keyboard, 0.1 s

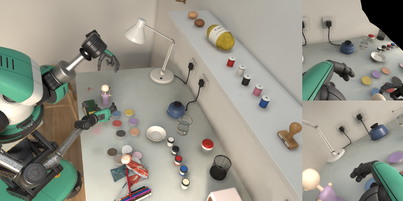R -167 1054 1130, -9 31 95, 99 -4 11, 78, tips 15 0 124, 24 93 125, 6 93 125, -10 40 66, -21 39 60. L -170 917 1294, 0 71 -70, -100 0 0, 80, tips 15 1 124, 24 -94 126, 6 -94 125, -10 -40 66, -21 -39 60. Camera 1119, 6 66 75, 100 -9 0

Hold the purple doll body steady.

R> f1 w9 x10 thumb 0 1 0 index 0 -2 0 L> d1 f2 s3 x1
